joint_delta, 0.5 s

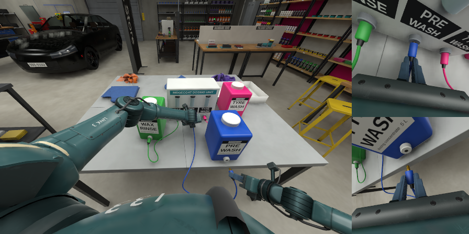R joints 50 64 -95 119 -157 21 80, 389 -153 46, 47 56 -68, 26 -83 -50, 17. L joints 75 11 -111 55 -133 43 100, 670 100 43, 64 3 -77, 34 -91 24, 7. Torso joints 472. Base. Head 18 42. Camera 101 26 587, 71 23 -66, 31 -95 0

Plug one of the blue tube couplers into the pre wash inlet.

R505498496497507499497483 L495497506488505496489493 B501500500
